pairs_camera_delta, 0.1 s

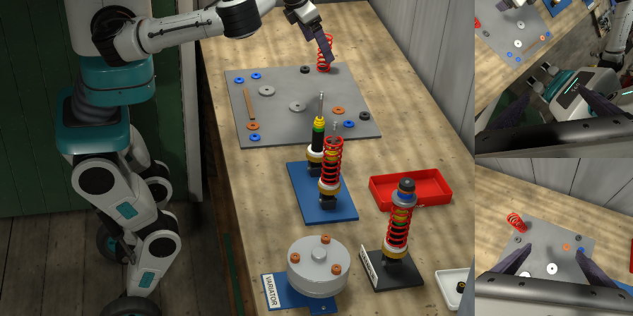R 225 -307 1882, 41 60 68, 35 59 -73, 115. L -120 -591 1807, -21 94 28, -36 20 -91, 128. Base. Camera 1124, -1 -78 -62

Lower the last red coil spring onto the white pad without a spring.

R: position x=+15 y=-31 z=+44 rotation rx=+1.0 ry=-3.1 rz=-4.2 | L: position x=+0 y=+0 z=+0 rotation rx=-0.1 ry=+0.0 rz=+0.0
